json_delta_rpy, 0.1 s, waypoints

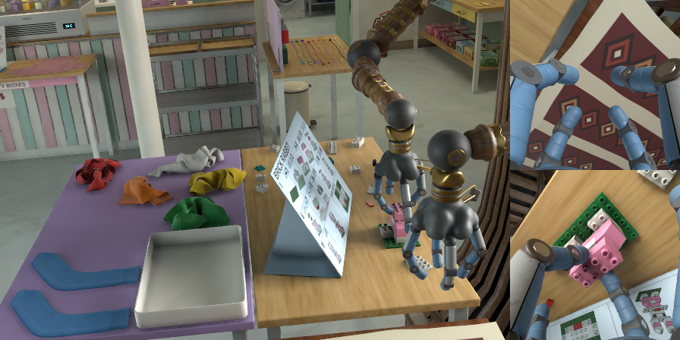R 423 276 93, 0 0 -100, 100 -4 0, 26, tips 0 -23 178, 115 0 177, 0 22 178, -116 0 177. L 449 692 160, 0 0 -100, -99 15 0, 60, tips 0 40 179, 40 0 179, 0 -40 179, -40 0 179. Base. Camera 858 1739 909, -2 -91 -41, -99 6 -8

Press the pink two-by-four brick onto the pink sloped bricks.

{"right": {"position": {"x": 0.3, "y": -0.3, "z": -2.9}, "rotation": {"roll": -0.3, "pitch": -0.5, "yaw": 0.5}, "grip": 0.06, "thumb": {"thumb_x": 0.0, "thumb_y": 11.7, "thumb_z": -5.8}, "index": {"index_x": -0.1, "index_y": 0.0, "index_z": 0.1}, "middle": {"middle_x": -0.1, "middle_y": -16.6, "middle_z": -8.7}, "ring": {"ring_x": 0.4, "ring_y": 0.0, "ring_z": 0.1}}, "left": {"position": {"x": 0.0, "y": 0.7, "z": -0.3}, "rotation": {"roll": 0.2, "pitch": -0.1, "yaw": -0.3}, "index": {"index_x": 0.4, "index_y": 0.0, "index_z": 0.1}, "middle": {"middle_x": 0.0, "middle_y": -0.2, "middle_z": 0.3}, "ring": {"ring_x": -0.3, "ring_y": 0.0, "ring_z": 0.1}}, "base": {"forward": -0.3, "left": -0.3, "turn_left": 0.0}}
